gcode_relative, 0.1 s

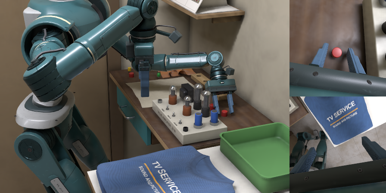R 330 -330 1119, 0 1 -100, 16 -99 -1, 110. L 587 140 820, 18 -61 -77, -96 -28 0, 45. Base. Camera 457 -1409 1567, -10 91 -41, 99 11 -1

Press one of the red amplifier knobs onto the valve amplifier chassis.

T2 G91 G1 X0.0 Y0.2 Z-0.4
